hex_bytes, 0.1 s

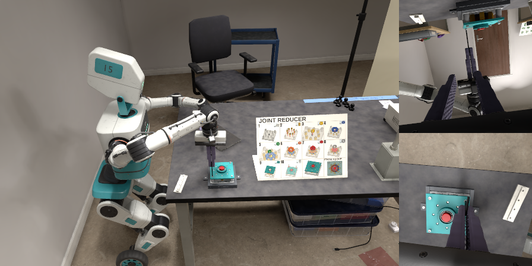R 4 853 970, 0 100 0, -100 0 8, 3. L -19 828 1199, 3 0 -100, 100 0 3, 36. Base. Camera 990, -3 57 82, 100 6 0

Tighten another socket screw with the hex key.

7FF7FD7F48007FDA49FFF800800800800800800B79800800800
